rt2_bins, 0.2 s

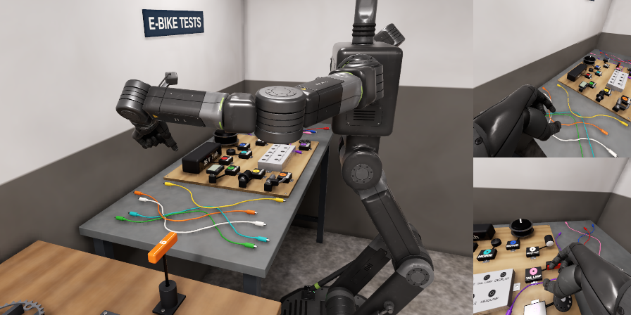R 183 -563 974, 35 40 -85, 77 -64 2, 12, tips 15 29 125, 15 67 126, 6 44 74, -10 41 66, -21 39 60. L 494 320 1116, -37 -44 -82, -77 64 0, 10, tips 15 -29 125, 15 -64 126, 6 -44 74, -10 -40 66, -21 -39 60. Base. Camera 133 1183 1421, 19 -92 -35, -98 -20 -2

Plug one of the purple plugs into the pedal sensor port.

0 143 123 143 118 139 126 225 128 128 128 128 128 128 128 128 128 128 128 128 128 128 128 129 128 128 128 128 128 228 128 128 128 128 128 128 128 128 128 128 128 128 128 128 128 128 128 128
